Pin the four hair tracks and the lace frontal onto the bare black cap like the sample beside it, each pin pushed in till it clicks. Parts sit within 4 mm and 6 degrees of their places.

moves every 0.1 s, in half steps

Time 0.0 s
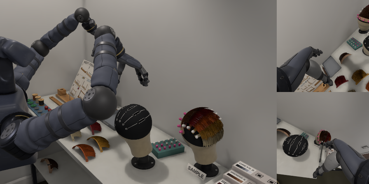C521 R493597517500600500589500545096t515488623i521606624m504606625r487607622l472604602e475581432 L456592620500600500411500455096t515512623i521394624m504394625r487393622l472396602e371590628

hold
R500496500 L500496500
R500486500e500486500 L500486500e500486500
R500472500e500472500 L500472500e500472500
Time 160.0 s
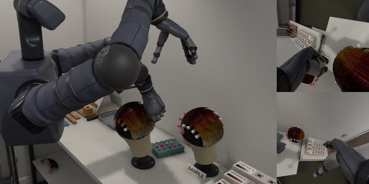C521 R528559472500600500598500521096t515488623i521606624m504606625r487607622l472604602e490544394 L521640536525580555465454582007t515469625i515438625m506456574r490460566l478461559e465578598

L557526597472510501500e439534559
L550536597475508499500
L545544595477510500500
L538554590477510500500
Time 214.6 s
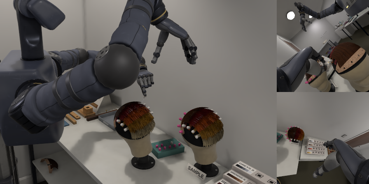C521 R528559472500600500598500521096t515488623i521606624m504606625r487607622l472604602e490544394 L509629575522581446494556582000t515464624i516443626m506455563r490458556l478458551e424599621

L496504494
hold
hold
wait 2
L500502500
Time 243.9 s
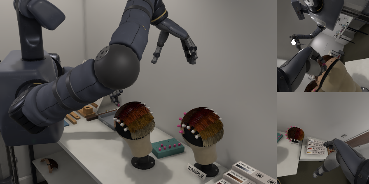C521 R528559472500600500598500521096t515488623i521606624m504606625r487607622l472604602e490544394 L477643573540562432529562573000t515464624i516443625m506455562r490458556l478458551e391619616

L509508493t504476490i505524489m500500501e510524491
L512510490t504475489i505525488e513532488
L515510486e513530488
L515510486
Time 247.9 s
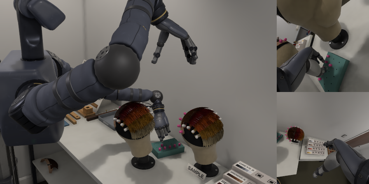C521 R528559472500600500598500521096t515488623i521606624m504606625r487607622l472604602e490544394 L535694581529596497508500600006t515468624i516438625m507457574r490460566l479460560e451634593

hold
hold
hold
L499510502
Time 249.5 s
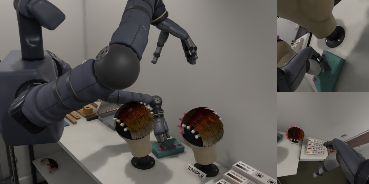C521 R528559472500600500598500521096t515488623i521606624m504606625r487607622l472604602e490544394 L535701582529596498507500600002t515466624i516441626m507457574r490460566l479460560e452635590

L500500500t501490497i502510496m500500497r500500497l500500497
L500498500t501486495i502513495
L500488500m500500497r500500497
L500476500m500500497r500500497l501500498
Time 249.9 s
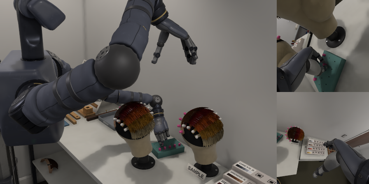C521 R528559472500600500598500521096t515488623i521606624m504606625r487607622l472604602e490544394 L535700582529596498507500600000t515464624i516443625m507456571r490460562l479460557e452635590

L500462500i502513495m500500497l501499498
L497450501498500499500m500500497r500500497l500499498
L492436512489500496500m500500497r500500497l500500498
L480428525479498494500
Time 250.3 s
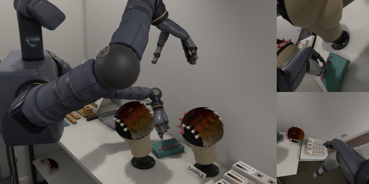C521 R528559472500600500598500521096t515488623i521606624m504606625r487607622l472604602e490544394 L533688583531595493507505600000t515464624i516443625m507456567r491460559l479460554e449633595

L466422535473498492500m500500497r500499498l500500498
L452420540469498491500
L442420539467498490500m500500497r499499498l500499498
L435420534465496490500e429494538
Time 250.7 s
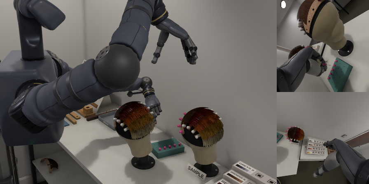C521 R528559472500600500598500521096t515488623i521606624m504606625r487607622l472604602e490544394 L523670590538589473506527596000t515464624i516443625m507456564r490459557l479459552e438632603

L429424526465496490500e423494536
L426426518465498490500t502487496m500499499r500498499l500499499
L423430508464498489500
L423434502464496489500
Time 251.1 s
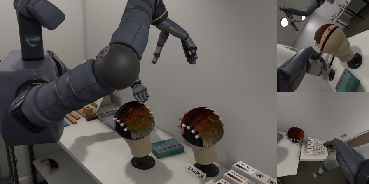C521 R528559472500600500598500521096t515488623i521606624m504606625r487607622l472604602e490544394 L507654593545576453506550587000t515464624i516443625m507455563r490457556l478458551e421631609

L422438493464496489500
L424444486462498488500
L429452479462498488500e422510493
L438460471464498489500e431526479
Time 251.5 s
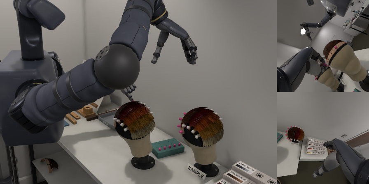C521 R528559472500600500598500521096t515488623i521606624m504606625r487607622l472604602e490544394 L492641589552557437509570571000t515464624i516443625m507455563r490457556l478458551e403633610

L452474468467498490500e450546461
L467488469471498492500e471558451
L481498476479498494500e488548457
L493504483486498497500e499534468
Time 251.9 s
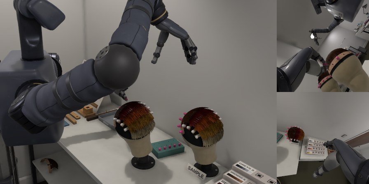C521 R528559472500600500598500521096t515488623i521606624m504606625r487607622l472604602e490544394 L486638584556543429512580558000t515464624i516443625m507455563r490457556l478458551e395643602

Le504518484
hold
hold
hold
hold
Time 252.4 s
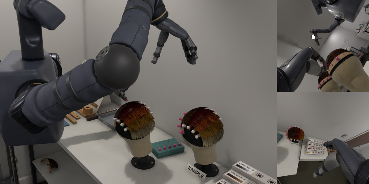C521 R528559472500600500598500521096t515488623i521606624m504606625r487607622l472604602e490544394 L486638583556541428512582556000t515464624i516443625m507455563r490457556l478458551e395645600

L501502496
L502504494
L501504492500502500500
L501504490
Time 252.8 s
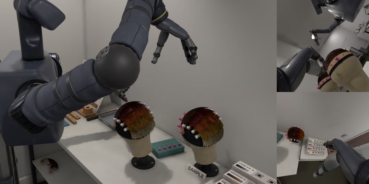C521 R528559472500600500598500521096t515488623i521606624m504606625r487607622l472604602e490544394 L486639582556541428513582556000t515464624i516443625m507455563r490457556l478458551e395646599

L503506491
L503506491
L503506492
L503506492
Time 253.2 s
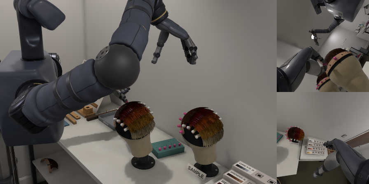C521 R528559472500600500598500521096t515488623i521606624m504606625r487607622l472604602e490544394 L487641579556541428513582556000t515464624i516443625m507455563r490457556l478458551e396646598

L502504494
hold
hold
hold
L502504494t503480492i504519492l500500501
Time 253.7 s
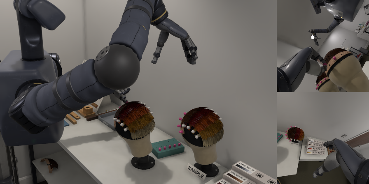C521 R528559472500600500598500521096t515488623i521606624m504606625r487607622l472604602e490544394 L487641579556541428513582556000t515464624i516443625m507455563r490457556l478458551e396647598

L506510489t503475489i505525488
L507512486t503475489
L508514484t505475489i501525487l501500500
L508512484t507475489i504525488
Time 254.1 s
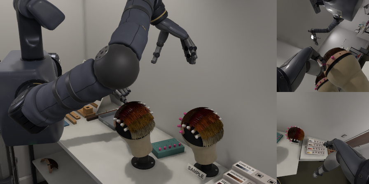C521 R527559472500600500598500521096t515488623i521606624m504606625r487607622l472604602e490544394 L488643577556540427513582556000t513463623i516444625m507455563r490457556l478458551e396648597

L509514482
L511516476
L513516475
L511512483
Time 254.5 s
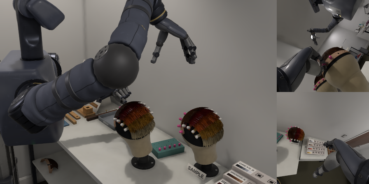C521 R527559473500600500598500521096t515488623i521606624m504606625r487607622l472604602e490544394 L488644574556540428513582556000t513463623i516444625m507455563r490457556l478458551e397649595

R503500497 Lt505475489
hold
hold
L507502492t504481493i504519492
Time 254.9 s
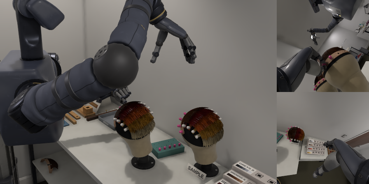C521 R527559473500600500598500521096t515488623i521606624m504606625r487607622l472604602e490544394 L488644574556540427513582555000t513463623i516444625m507455563r490457556l478458551e397650595

L504498499t501493498i501507498e497492508
L503500499t500501500i498499500
L499500497t500502500i494496500
L500494506t501502500i498496500
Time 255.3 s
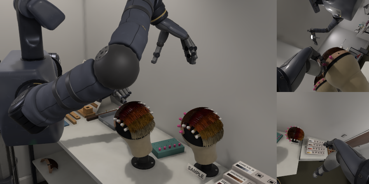C521 R528559472500600500598500521096t515488623i521606624m504606625r487607622l472604602e490544394 L488644575555541427513582556001t512465624i518443625m507455563r490457556l478458551e396648596

L498488518502498501500i499498500
L499484527508498501500i499499500
R499500502 L505486534516496504500t501501500i499499500m500501504r500501502l500501501
L529496538524492504500t501502500r500502506l501502505
